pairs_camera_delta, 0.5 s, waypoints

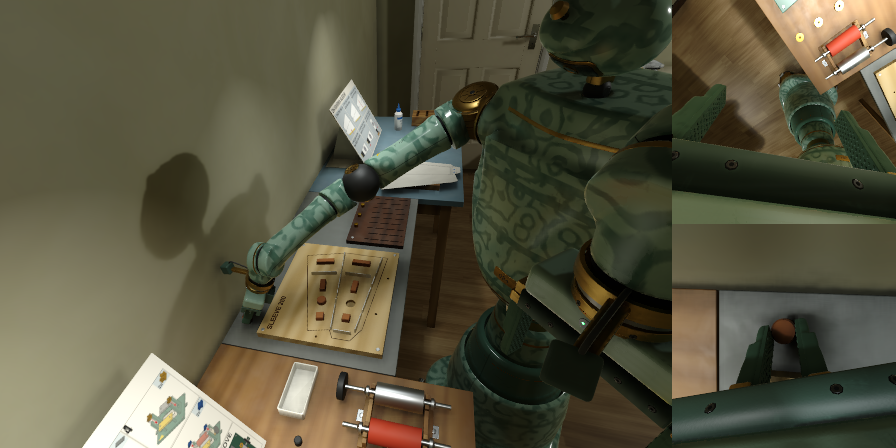R -233 239 941, -35 75 56, -1 -60 80, 24. L 202 148 309, 8 79 60, -43 -52 74, 110. Base. Camera 762, -8 -79 -60

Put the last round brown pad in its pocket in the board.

R: position x=+3 y=-26 z=-19 rotation rx=+0.0 ry=+0.0 rz=+0.0 grip=-23
